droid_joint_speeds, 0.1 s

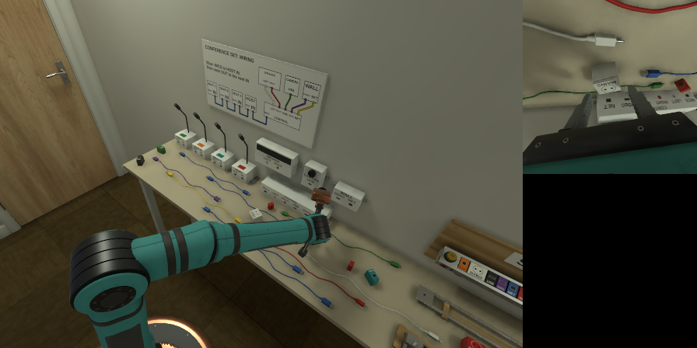R joints 14 4 110 35 45 -65, 761 -80 64, 49 29 -82, -51 86 0, 63. Base. Camera 180 -367 880, 53 54 -65, 74 -67 5

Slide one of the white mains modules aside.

[-0.01, 0.05, 0.08, 0.06, -0.14, -0.05, 0.43, 0.000, 0.000, 0.00]
